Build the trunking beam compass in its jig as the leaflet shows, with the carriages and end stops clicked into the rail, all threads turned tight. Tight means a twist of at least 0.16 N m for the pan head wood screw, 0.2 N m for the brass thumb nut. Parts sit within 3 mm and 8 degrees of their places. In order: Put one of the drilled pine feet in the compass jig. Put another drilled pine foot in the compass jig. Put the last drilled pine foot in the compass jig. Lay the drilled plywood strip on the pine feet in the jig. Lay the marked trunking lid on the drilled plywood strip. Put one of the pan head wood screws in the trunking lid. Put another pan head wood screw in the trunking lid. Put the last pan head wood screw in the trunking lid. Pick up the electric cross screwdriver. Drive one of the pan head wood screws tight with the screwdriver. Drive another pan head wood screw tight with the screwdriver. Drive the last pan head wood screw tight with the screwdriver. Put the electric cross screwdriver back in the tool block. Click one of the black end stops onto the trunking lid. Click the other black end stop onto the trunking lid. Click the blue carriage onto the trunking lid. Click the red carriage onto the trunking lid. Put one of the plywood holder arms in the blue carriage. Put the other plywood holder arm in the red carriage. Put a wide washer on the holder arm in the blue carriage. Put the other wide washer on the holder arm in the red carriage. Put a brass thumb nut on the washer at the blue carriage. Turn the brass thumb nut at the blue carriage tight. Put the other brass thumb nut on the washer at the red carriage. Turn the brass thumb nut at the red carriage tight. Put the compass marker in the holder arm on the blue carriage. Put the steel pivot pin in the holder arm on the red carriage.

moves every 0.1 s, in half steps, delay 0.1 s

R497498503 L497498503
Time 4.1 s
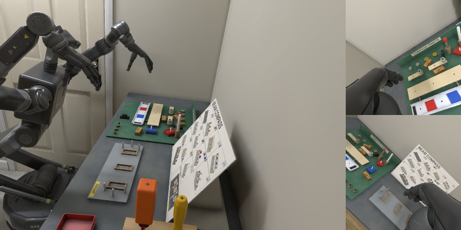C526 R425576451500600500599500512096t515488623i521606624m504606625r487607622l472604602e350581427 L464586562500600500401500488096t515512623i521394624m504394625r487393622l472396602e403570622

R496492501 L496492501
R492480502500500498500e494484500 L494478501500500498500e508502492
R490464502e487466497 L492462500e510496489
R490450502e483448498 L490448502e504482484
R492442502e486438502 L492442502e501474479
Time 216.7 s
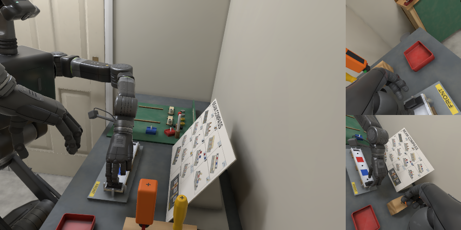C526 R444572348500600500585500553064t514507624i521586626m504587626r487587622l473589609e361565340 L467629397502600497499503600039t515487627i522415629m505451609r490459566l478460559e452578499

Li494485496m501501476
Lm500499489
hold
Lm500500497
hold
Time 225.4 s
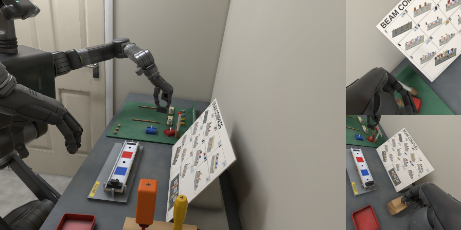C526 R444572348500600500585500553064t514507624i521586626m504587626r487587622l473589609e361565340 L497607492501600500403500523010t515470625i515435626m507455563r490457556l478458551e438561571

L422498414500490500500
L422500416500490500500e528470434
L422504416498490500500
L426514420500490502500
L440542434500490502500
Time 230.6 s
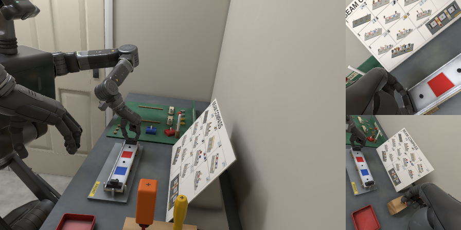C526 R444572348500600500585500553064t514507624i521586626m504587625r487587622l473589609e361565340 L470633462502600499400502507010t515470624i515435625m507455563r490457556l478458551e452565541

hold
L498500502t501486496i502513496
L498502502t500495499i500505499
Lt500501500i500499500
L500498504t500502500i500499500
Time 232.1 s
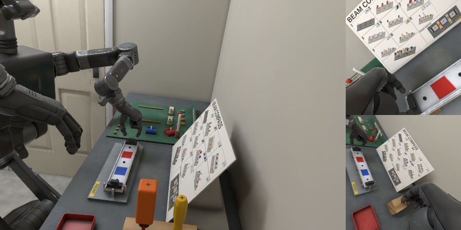C526 R444572348500600500585500553064t514507624i521586626m504587626r487587622l473589609e361565340 L470628462502600499400502507022t514479625i515427626m507456572r490459564l479461559e451563542

Ll500500501
Lt501501500i500499500
Lt500508501i501491501m499499511
Lt500520501i503479501m498487534
Lt500528499i507473499m497460547
Lt501525497m500441538r500501500
Lt501516497i506487497m502455517
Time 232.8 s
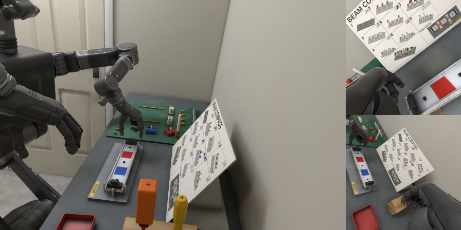C526 R444572348500600500585500553064t514507624i521586626m504587625r487587622l473589609e361565340 L470628462502600499400502507056t514497626i518407627m505444608r490459566l479461559e451563542

Lm502475502
Lm501490500
hold
hold
L508498522500520500500t500489502i500510502m500507500e490496538
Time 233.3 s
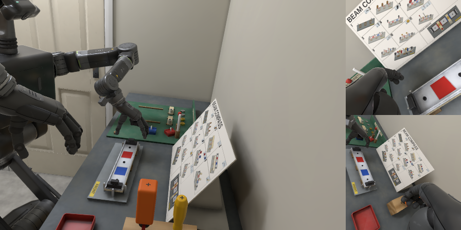C526 R444572348500600500585500553064t514507624i521586626m504587626r487587622l473589609e361565340 L470628462502600499400502507096t515513623i524394624m506394626r490460566l479461559e451563542

L516498540500542500500t500484502i500516502m500512500e476502578
L522500556500556500500t499484501i500515501m500511500e462510604
L524500560500560500500t500488500i500511500m500511500e456516602
L526500560500562500500t500491500i500508500m500512500e450514596
L524500558500562502500i500504500m500510500
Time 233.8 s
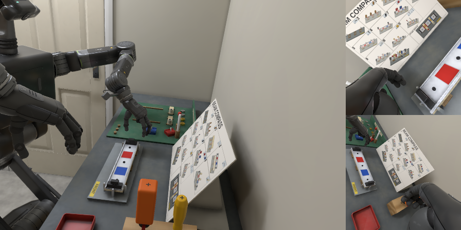C526 R444572349500600500585500553064t514507624i521586626m504587626r487587622l473589609e361565340 L474628471501600499409501541071t515495625i524411626m506407626r490460566l479461559e445564560

L524500558500564502500i500503500m500505500
L524498556500562500500t500497500i500501500m500500499
L524500556500560500500t499500500m500501500
L524502556500560500500t500497500i500502500m500503500
L524500556500562500500t500499500i500501500m500501500
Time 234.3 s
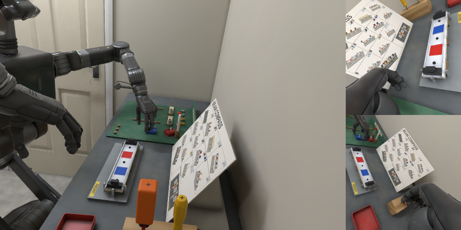C526 R444572348500600500585500553064t514507624i521586626m504587625r487587622l473589609e361566340 L480629485499600499443500582057t515489625i524416626m506415625r490460566l479461559e435568576

L522500556500564498500t500501500
L522502554500564498500
L522508554500562500500e512514488
L516514540500548500500
L508520524500528498500m500501500
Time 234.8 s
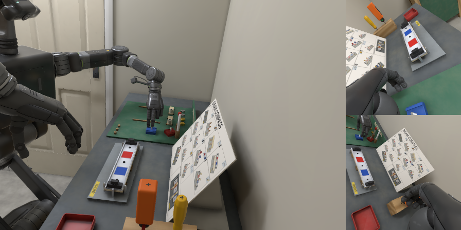C526 R444572349500600500585500553064t514507624i521586626m504587626r487587622l473589609e361565340 L488630501499600499498501600057t515489625i524418626m506417625r490460566l479461559e435574577

L502516510
L500506504502504500500
hold
hold
hold
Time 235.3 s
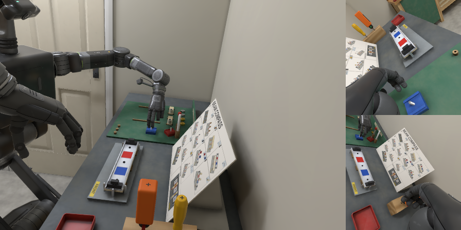C526 R444572349500600500585500553064t514507624i521586626m504587626r487587622l473589609e361565340 L489633503499600500506500600057t515489625i524418626m506417625r490460566l479461559e436575576

L498498502
hold
L498510502
L498524500500498498500
L498534500
L498536500
L498532500
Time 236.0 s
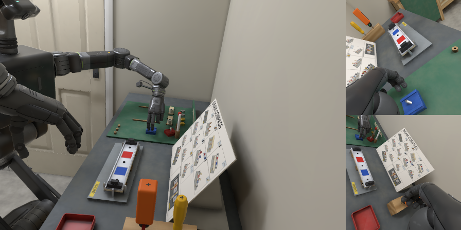C526 R444572348500600500585500553064t514507624i521586626m504587626r487587622l473589609e361565340 L489639503500600500505500600057t515489625i524418626m506417625r490460566l479461559e436577576

L498524502
L498512502
L498504500
hold
hold
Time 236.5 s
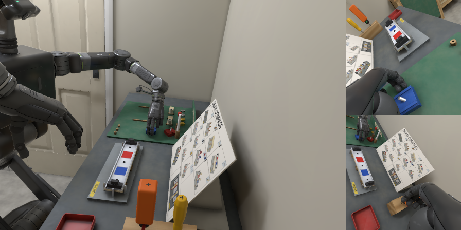C526 R444572349500600500585500553064t514507624i521586626m504587626r487587622l473589609e361565340 L489643503500600500505500600057t515489625i524418626m506417625r490460566l479461559e436579576

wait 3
L498496500
hold
hold
L498498500
hold
hold
Lt500496500i500504500m500504500
Li500505500m500505500
Lt500496500i500505500m500505500
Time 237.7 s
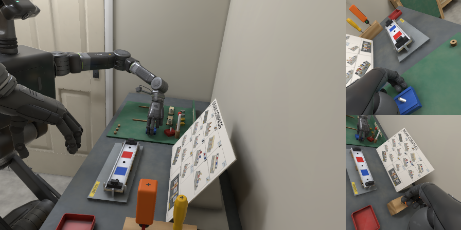C526 R444572348500600500585500553064t514507624i521586626m504587626r487587622l473589609e361565340 L489643503500600500505500600055t515489625i524418626m506418625r490460566l479461559e436579576

Lt500496500i500505500m500505500
Lt500496500i500506500m500505500
Lt500496500i500506500m500505500
Lt500495500i500506500m500505500
Lt500498500i500502500m500501500
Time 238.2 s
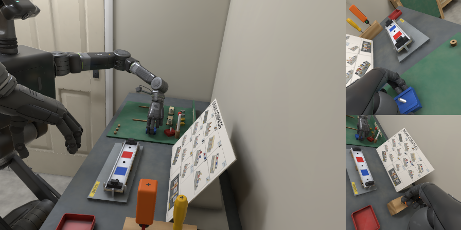C526 R444572349500600500585500553064t514507624i521586626m504587626r487587622l473589609e361565340 L489643503500600500505500600042t515483625i524427626m506426625r490460566l479461559e436579576

Lt501491499i499504499m500502499r500500499l500500499
Lt501484497i499507498m500505498r500500497l501500497
L500496500t501481496i499509498m500508498
L498490500r500500497l501499497
L498480500t501482496i499511498m500509498r500500497l501500497
L498464498l500500498
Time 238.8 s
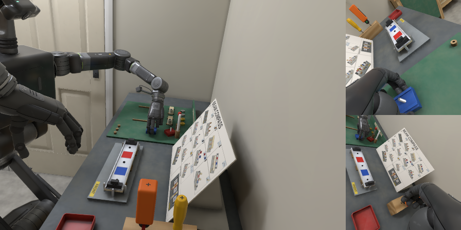C526 R444572349500600500585500553064t514507624i521586626m504587626r487587622l473589609e361565340 L489643502500600500505500600039t515481624i524428626m506427625r490460563l479461556e436579576

L502454484t502482496r500500497l500500498e506478492
L508454454
L514462424r500499497l500499498
L518476404
L518486396e546490426
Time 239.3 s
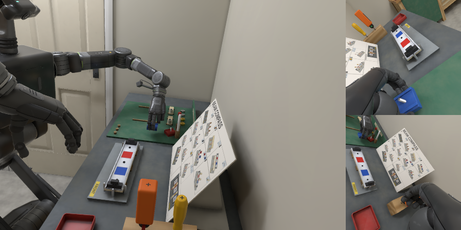C526 R444572349500600500585500553064t514507624i521586626m504587626r487587622l473589609e361565340 L490633494500600500506500600039t515482624i524428626m506428625r490460559l479460553e440575571

L518492392r499499499l500499499e546488416
L518492394
L514490396
L506492396r500499499l500499499
L490494398e522492420
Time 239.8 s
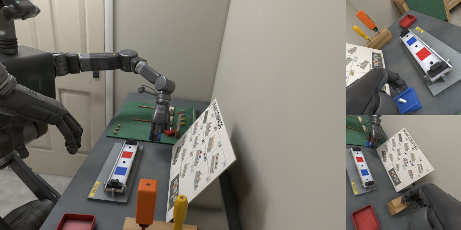C526 R444572348500600500585500553064t514507624i521586626m504587625r487587622l473589609e361565340 L495631464500600501506500600039t515482624i524428626m506428625r490459557l478459552e452573545

L472496398e516490428
L454496406e510484440
L440496412
L436496418
L432498418
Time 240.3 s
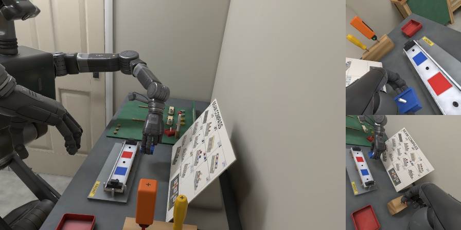C526 R444572348500600500585500553064t514507624i521586626m504587626r487587622l473589609e361565340 L487631441500600501505499600039t515482624i524428626m506428625r490458556l478458551e454570532

L436498422e500482444
L438498424e498480440
L446500436e496482446
L458504452
L474508470
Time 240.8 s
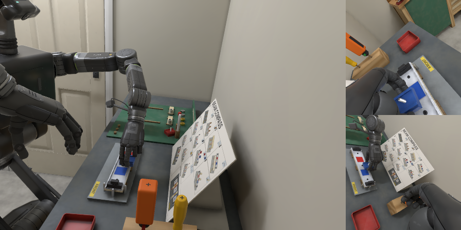C526 R444572348500600500585500553064t514507624i521586626m504587626r487587622l473589609e361565340 L471631421500600501505499600039t515482624i524428626m506428625r490458556l478458551e454566518

L484512484
hold
L498500500498500500500
hold
hold
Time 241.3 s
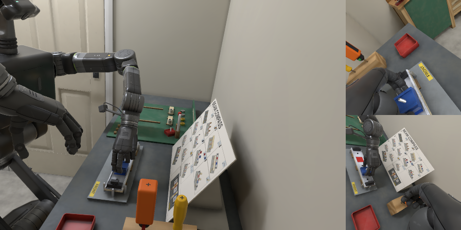C526 R444572348500600500585500553064t514507624i521586626m504587625r487587622l473589609e361565340 L467633416500600500505500600039t515482624i524428626m506428625r490458556l478458551e454566514

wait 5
L498498504
hold
L500498504
hold
hold
hold
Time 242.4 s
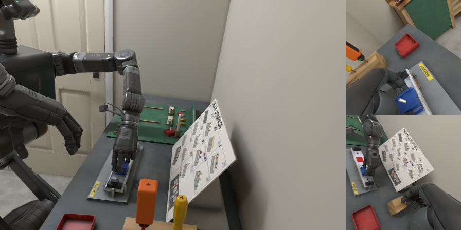C526 R444572348500600500585500553064t514507624i521586626m504587626r487587622l473589609e361565340 L468633417500600500505500600039t515482624i524428626m506428625r490458556l478458551e454566514

L500500504500498512500t503478495i499512497m499511496r500499500
L502504504498496520500t504467490i498518495m499516494
L502508504498498516500t504465489m499517494
L500506504t503464489i498519495
L500502502
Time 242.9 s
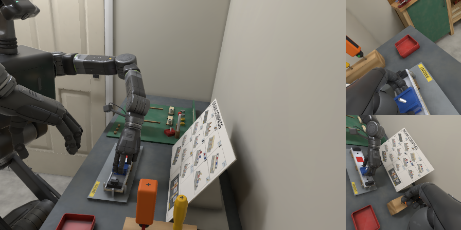C526 R444572348500600500585500553064t514507624i521586626m504587626r487587622l473589609e361565340 L468635417490600499504501600038t516481624i524428625m506428625r490457556l478458551e454571515

L502500502
L500500502500498494500
L498502502500498488500
L496502502500500484500
L494504504498500486500
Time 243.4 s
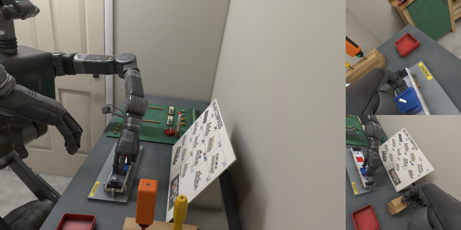C526 R444572348500600500585500553064t514507624i521586626m504587626r487587622l473589609e361565340 L468635417496600499504501600038t516482625i524429625m506429625r490457556l478458551e454570515

L494508504498500492500
L496510502e500498494
L498516502e500502492
L498522502
L498526502
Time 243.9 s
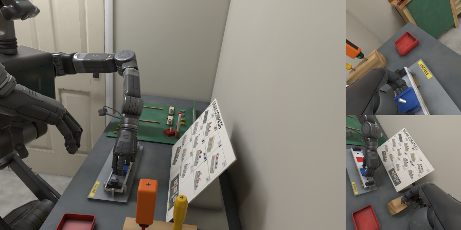C526 R444572348500600500585500553064t514507624i521586626m504587626r487587622l473589609e361565340 L468637417501600498504502600038t515482625i524429625m506429625r490457556l478458551e454568515

L498530504
L498530502
L498526504
L498508504
L498492504
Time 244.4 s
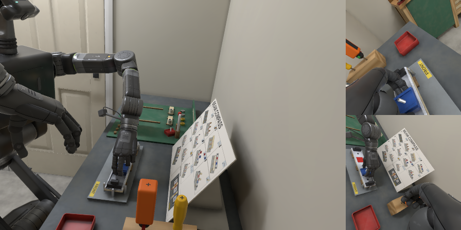C526 R443572348500600500585500553064t514507624i521586626m504587626r487587622l473589609e361566340 L468637417501600498504502600038t515482625i524430625m506429625r490457556l478458551e454568514

L498490504
hold
hold
hold
hold
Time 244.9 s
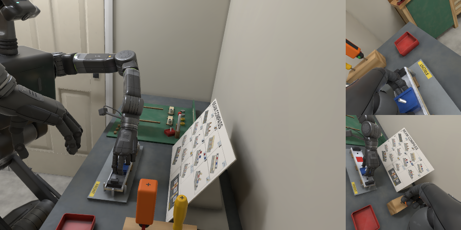C526 R444572348500600500585500553064t514507624i521586626m504587626r487587622l473589609e361565340 L468636417501600498504502600038t515482625i524429625m506429625r490457556l478458551e454567515

hold
L498498502t502472493i498514497m500512496
L498502502t500490499i499505499m500504499
Lt500501500i500499500m500499500
Lt500501500i500499500m500499500
Lt500501500i500498500m500498500
Lt500502500i500498500m500498500
